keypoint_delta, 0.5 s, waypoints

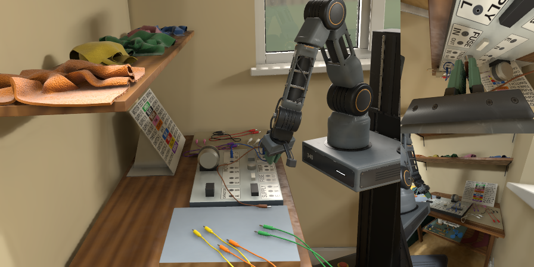R 207 550 1393, -21 85 48, -89 4 -46, 9. Base. Camera 676, -2 31 95, 100 6 0

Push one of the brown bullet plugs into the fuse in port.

R505534502487496501503494510 B500500500
